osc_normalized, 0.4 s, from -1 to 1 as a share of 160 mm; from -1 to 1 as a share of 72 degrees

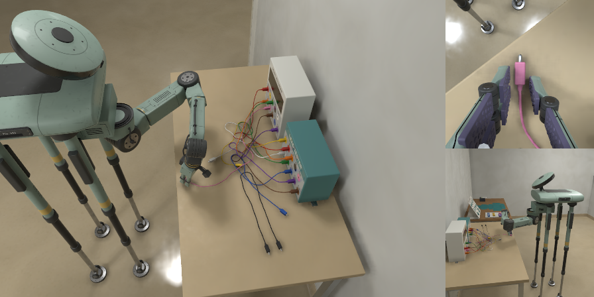R 458 -105 26, -20 15 -97, 60 80 0, 23. Base. Camera 493 -907 1175, 9 63 -77, 99 -14 0

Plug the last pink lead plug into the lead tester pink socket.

[-0.001, 0.001, -0.020, -0.002, -0.007, 0.000, 1.00, 0.000, 0.000, 0.000]
